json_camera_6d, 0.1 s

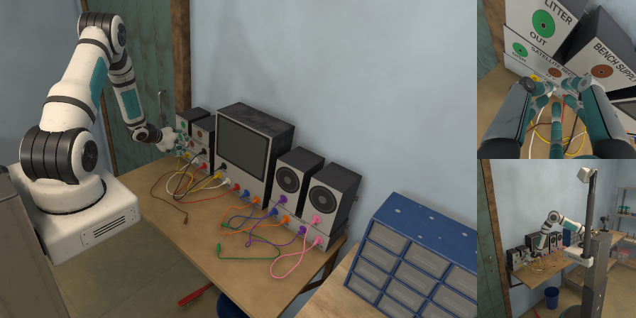R -244 -62 1356, 52 18 83, 54 68 -49, 28, tips 0 -22 146, 25 -9 147, 13 18 147, -13 18 146, -21 -7 146. Base. Camera 853, 7 -83 -55
{"arm": {"position": [-0.244, -0.062, 1.356], "rotation": [0.659, -0.706, -0.260, 0.541, 0.685, -0.489], "gripper": 0.028, "thumb": [0.000, -0.022, 0.146], "index": [0.025, -0.009, 0.147], "middle": [0.013, 0.018, 0.147], "ring": [-0.013, 0.018, 0.146], "little": [-0.021, -0.007, 0.146]}, "base": [0.000, 0.000, 0.000]}

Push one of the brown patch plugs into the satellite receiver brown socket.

{"arm": {"position": [-0.239, -0.034, 1.316], "rotation": [0.732, -0.673, -0.110, 0.563, 0.687, -0.459], "gripper": 0.029, "thumb": [0.000, -0.022, 0.146], "index": [0.022, -0.007, 0.147], "middle": [0.013, 0.018, 0.147], "ring": [-0.013, 0.018, 0.146], "little": [-0.021, -0.007, 0.146]}, "base": [0.000, 0.000, 0.000]}
